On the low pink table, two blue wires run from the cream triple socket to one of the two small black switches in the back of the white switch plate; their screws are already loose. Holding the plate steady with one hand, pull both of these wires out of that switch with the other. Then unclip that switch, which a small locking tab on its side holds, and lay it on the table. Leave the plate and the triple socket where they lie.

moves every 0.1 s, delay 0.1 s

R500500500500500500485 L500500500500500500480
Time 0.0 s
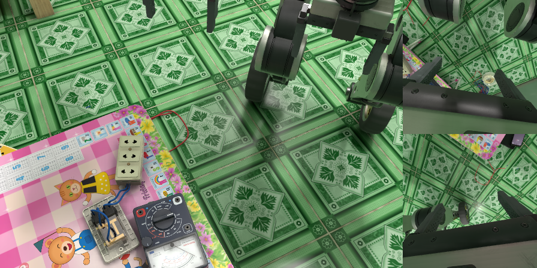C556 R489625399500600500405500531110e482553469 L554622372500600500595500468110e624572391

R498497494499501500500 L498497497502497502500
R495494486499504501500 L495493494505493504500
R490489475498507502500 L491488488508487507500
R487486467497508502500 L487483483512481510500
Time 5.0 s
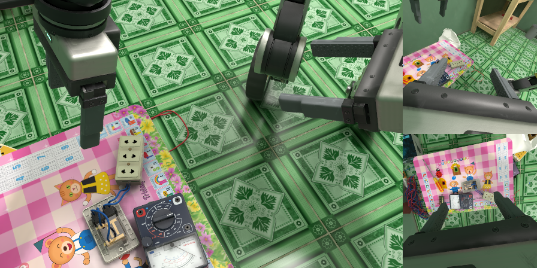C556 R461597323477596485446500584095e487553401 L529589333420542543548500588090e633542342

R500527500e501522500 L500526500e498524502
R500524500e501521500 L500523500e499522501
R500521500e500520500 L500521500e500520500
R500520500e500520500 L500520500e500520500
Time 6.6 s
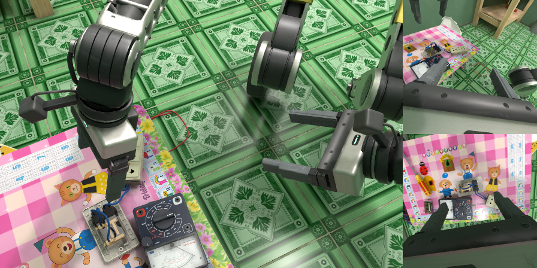C556 R461633322477596485446500584095e487588401 L529625333420542543548500588090e632578343

R500519500e500520500 L500519500e500520500
R500518500e500520500 L500518500e500519499
R500520500e500520500 L500520500e500520500
R500521500e500520500 L500521500e499521500
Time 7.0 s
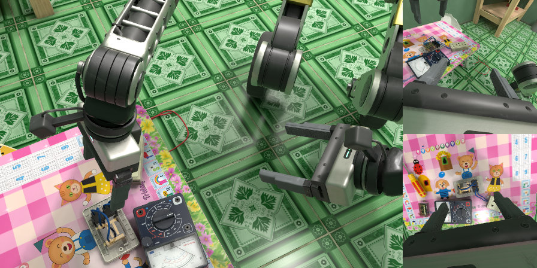C556 R461642323477596485446500584095e487597401 L529634333420542543548500588090e632586343

R500520500e500520500 L500520500e500520500
R500518500e499520500 L500519500e500519499
R500516500e499520500 L500516500e501518498
R500512500e499517500 L500512500e502515498
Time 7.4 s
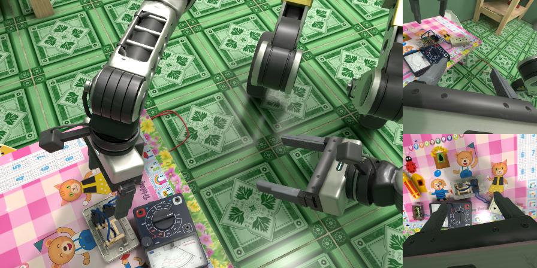C556 R461650323477596485446500584095e487605401 L529642333420542543548500588090e632595343

R500507500e499510500 L500507500e501509499
hold
hold
hold
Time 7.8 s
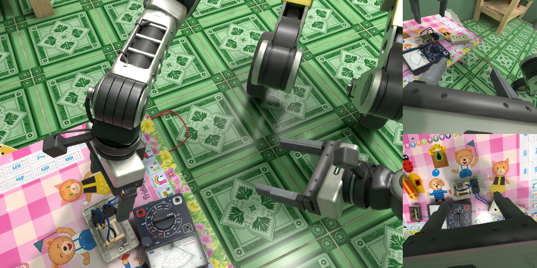C556 R461653323477596485446500584095e487610401 L529645333420542543548500588090e633599342

L500501500
hold
R500502499
R499508496499500501500
R497515492499500502500
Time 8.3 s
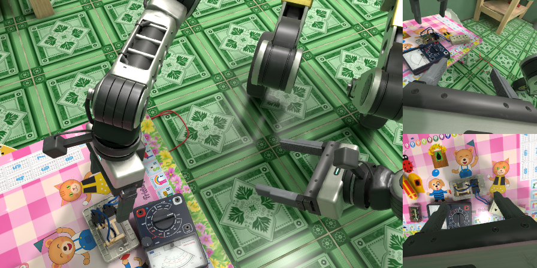C556 R461653322476596485446500584095e487610401 L529645333420542543548500588090e633599342

R495525490499500503500
R493532489498500503500
R491536491
R491533493
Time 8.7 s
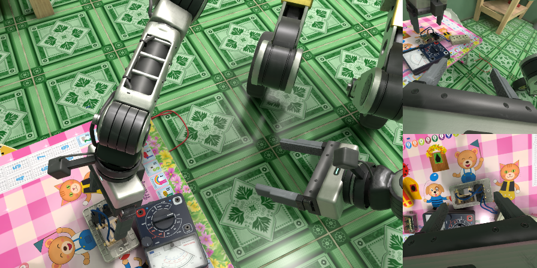C556 R458665318473595483446500584095e490610398 L529645333420542543548500588090e633599342

R492527495
R494521496
R496515497
R497510498
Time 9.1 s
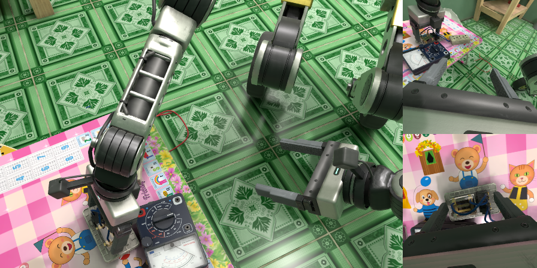C556 R455675316473595483446500584095e493606392 L529645333420542543548500588090e633599342

hold
hold
R500501500500500500460
R500501500500500500460
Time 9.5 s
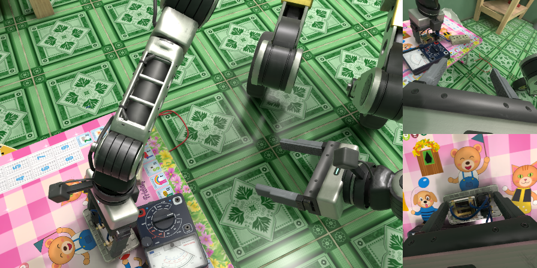C556 R455677315473595482446500584095e494604389 L529645333420542543548500588090e633599342

R500500500500500500460
R500500500500500500460
R500500500500501500460
R500500500500500500460
R500500500500500500500
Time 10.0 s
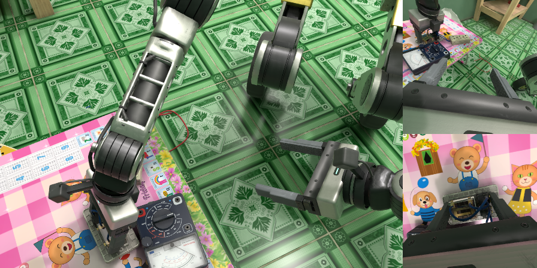C556 R455678315473595483446500584079e494603389 L529645333420542543548500588090e633599342

hold
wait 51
R500496500
R499491501
R498484502
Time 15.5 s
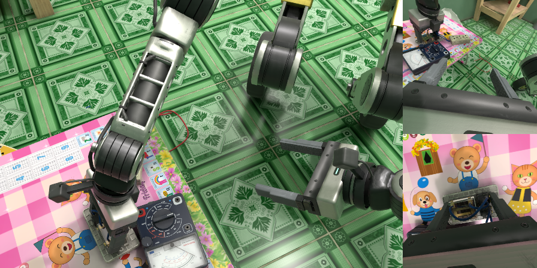C556 R455677316473595483446500584079e494604390 L529645333420542543548500588090e633599342

R499478503
R499472504
R500469506
R502467509
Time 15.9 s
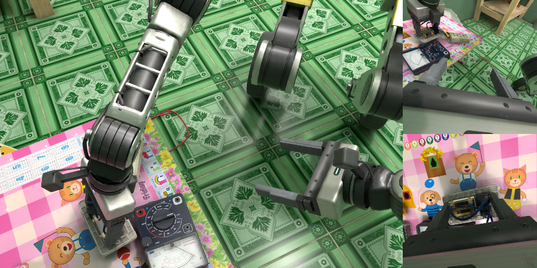C556 R454668317473595482446500584079e491607395 L529645333420542543548500588090e633599342

R504466511
R506465512
R506464512
R506465513
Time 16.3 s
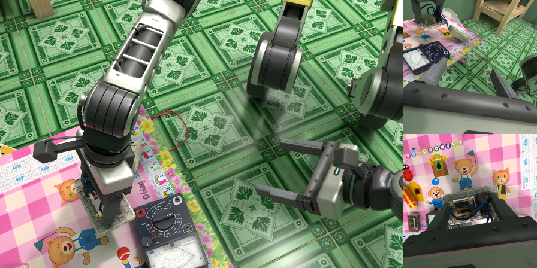C556 R455654321473595482446500584079e487610401 L529645333420542543548500588090e633599342

R506465513e490498508
R508465513500499499500e490497508
R511466513499498499500 L500499500
R518471514497495497500 L499497500
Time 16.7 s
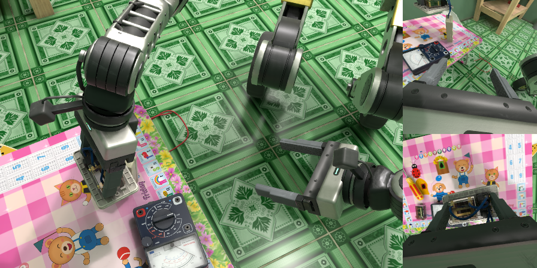C556 R458639327473595482446501584079e483609405 L529645333420542543548500588090e633599342

R525477514495492494500 L497493501
R532483514493489492500 L494486502
R536488514492487491500 L492480503
R539492514492486491500e502513522 L489473505
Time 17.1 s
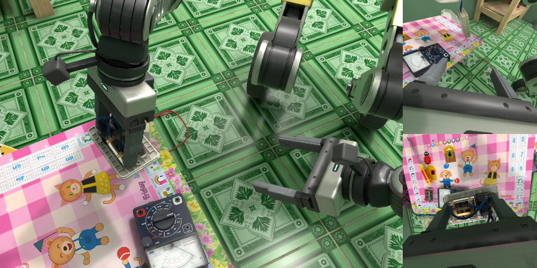C556 R468629333483595473437511577079e482613411 L527642334420542543548500588090e633598342

R539492514492485491500e495507525 L487467506
R539492514491485491500e490502527 L486464507
R538492514491486490500e493503525 L486465507
R534493512493488491500e500505519 L488470506
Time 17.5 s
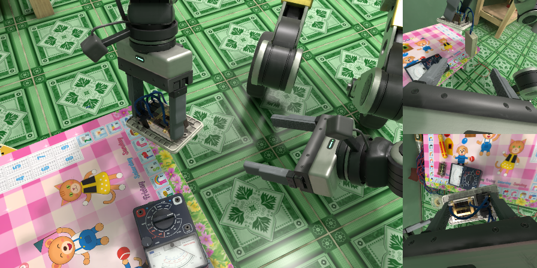C556 R485625340502591459425528560079e480616421 L522628336420542543548500588090e632591338

R527494509494490493500 L491476504
R519496506496493495500 L494484503
R512498504497496497500 L495490502
L498495501
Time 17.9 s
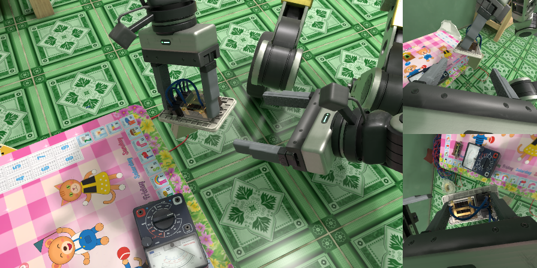C556 R496623345517587453421540546079e481618428 L518618338420542543548500588090e630586336

hold
R500499500
hold
hold
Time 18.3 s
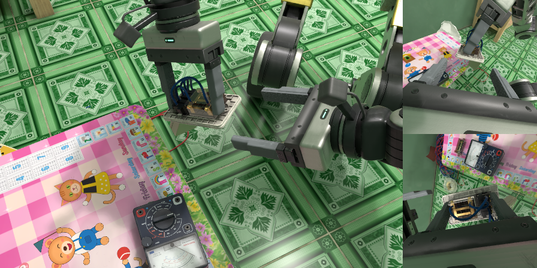C556 R498622345519586452421542544079e481619429 L517617338420542543548500588090e630585336

hold
hold
hold
hold
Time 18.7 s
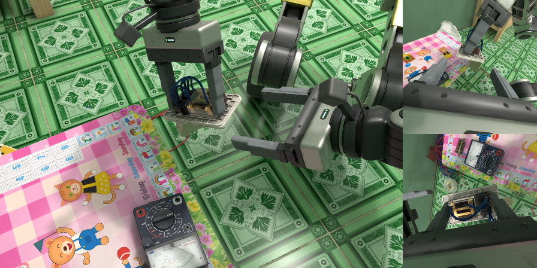C556 R498622345519586452421542544079e481619429 L517617338420542543548500588090e630585336

hold
hold
hold
hold
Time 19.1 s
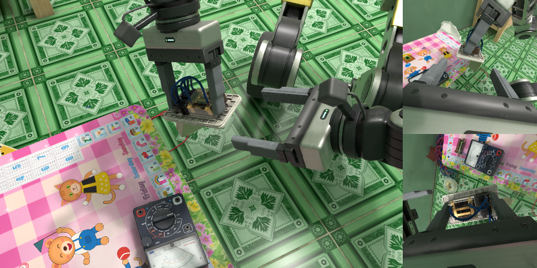C556 R498622345519586452421542544079e481619429 L517617338420542543548500588090e630585336

hold
hold
hold
hold
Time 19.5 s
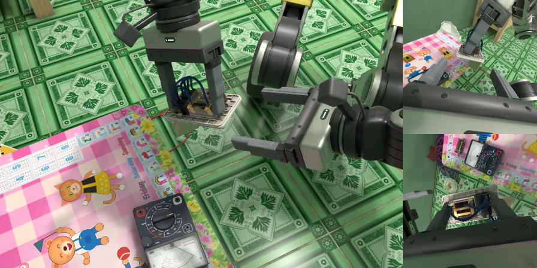C556 R498622345519586452421542544079e481619429 L517617338420542543548500588090e630585336

hold
hold
hold
L494503503500500500496
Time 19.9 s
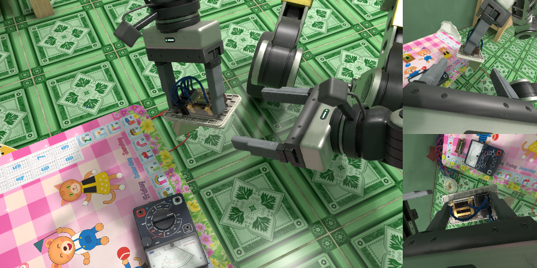C556 R498622345519586452421542544079e481619429 L517617338420542543548500588090e630585336

L488506506
L480511511
L474514515499500500500
L471516517
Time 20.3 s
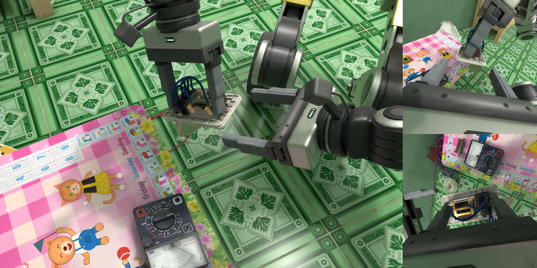C556 R498622345519586452421542544079e481619429 L513619340420542543548500588086e625587337

L473514515
L479511512e480505507
L484509509e484502505
L487507506
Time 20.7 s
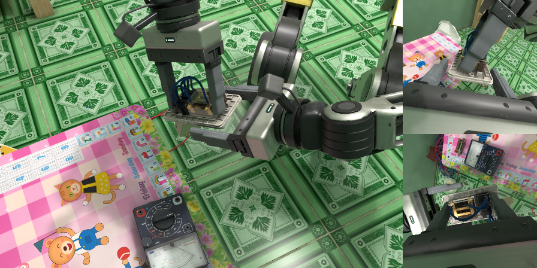C556 R498622345519586452421542544079e481619429 L501625347421543543548501588086e614590340

L490505506
L494503504
hold
hold
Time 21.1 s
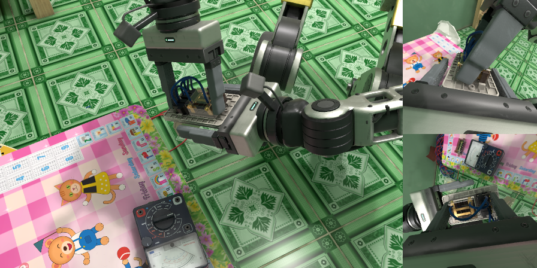C556 R498622345519586452421542544079e481619429 L497627349420543543548501588086e610591342

L500499499499501500460
L500499499499501500460
L500499500500500501460
L500500500500499500490
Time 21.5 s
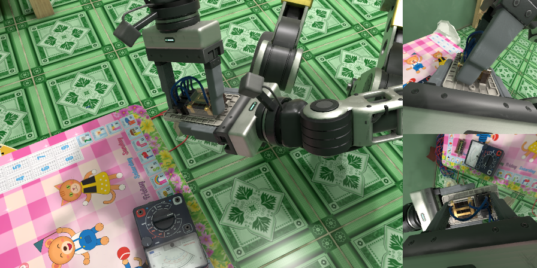C556 R497622345519586452421542544079e481619429 L497627349421543544549502587069e609591342

L500500500500500500490
L500500500500500500490
hold
hold
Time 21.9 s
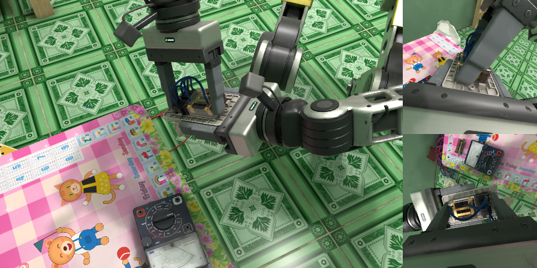C556 R498622345519586452421542544079e481619429 L497627349421543543549501587070e609591342

hold
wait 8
R500500500500500500514
hold
hold
